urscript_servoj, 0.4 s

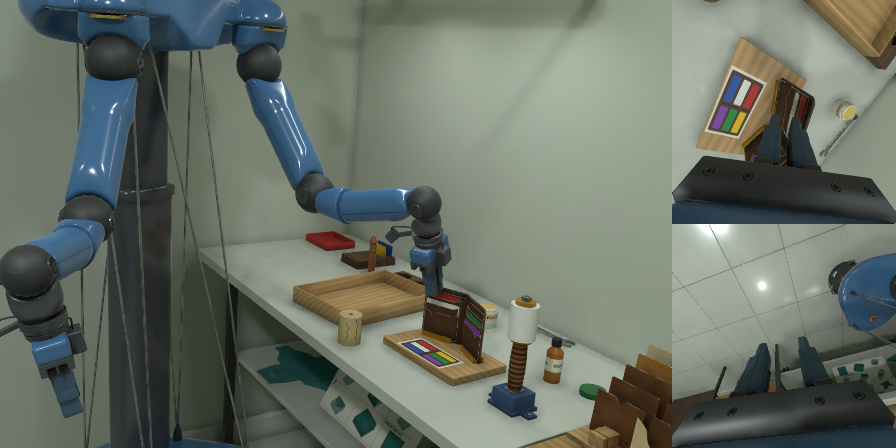R joints 48 33 65 13 -105 -108, 461 -575 906, 8 23 -97, -88 47 4, 38. L joints -3 31 72 -21 -103 -1, 617 262 936, 1 35 -94, -2 94 35, 14. Torso joints 737. Base. Camera 1382 -1145 1464, -58 78 -24, 79 61 6
servoj([0.8457, 0.5752, 1.1330, 0.2201, -1.8280, -1.8789]) # right
rq_move(151) # right
servoj([-0.0589, 0.5375, 1.2650, -0.3694, -1.7979, -0.0116]) # left
rq_move(217) # left
set_torso([0.737])
set_base([0.000, 0.000, 0.0000])

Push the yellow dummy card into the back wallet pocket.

servoj([0.8460, 0.5780, 1.1261, 0.2202, -1.8249, -1.8799]) # right
servoj([0.0735, 0.3580, 1.6786, -0.3513, -1.9136, -0.2322]) # left
